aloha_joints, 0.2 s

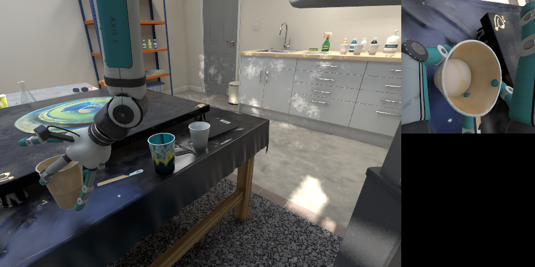R joints 35 74 100 146 45 -71, 604 -265 140, 77 -6 -64, -23 -95 -19, 81, tips 0 -48 146, 99 -32 140, 28 39 146, -29 40 146, -92 -30 144. Torso joints 890. Camera 271 168 433, -1 -90 -43, -100 2 -3
[0.618, 1.296, 1.744, 2.553, 0.792, -1.248, 0.51, 0.000, -0.048, 0.146, 0.099, -0.032, 0.140, 0.028, 0.039, 0.146, -0.029, 0.040, 0.146, -0.092, -0.030, 0.144, 0.890]

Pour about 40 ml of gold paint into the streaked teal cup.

[0.647, 1.211, 1.830, 2.530, 0.755, -1.121, 0.41, 0.000, -0.024, 0.139, 0.093, -0.030, 0.143, 0.015, 0.021, 0.140, -0.015, 0.020, 0.140, -0.090, -0.029, 0.144, 0.890]
